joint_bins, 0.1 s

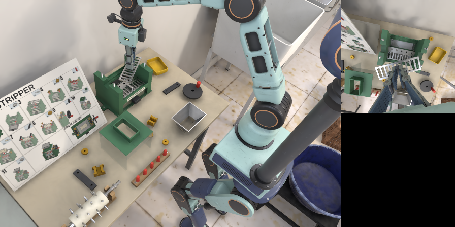R joints -10 29 5 86 -2 66 -12, 550 120 996, -1 0 -100, 45 -89 0, 7. Torso joints 319. Base. Camera -7 683 1749, 31 -52 -80, -75 -64 13

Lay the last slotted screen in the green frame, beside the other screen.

124 134 120 117 133 131 138 1 128 128 128 128
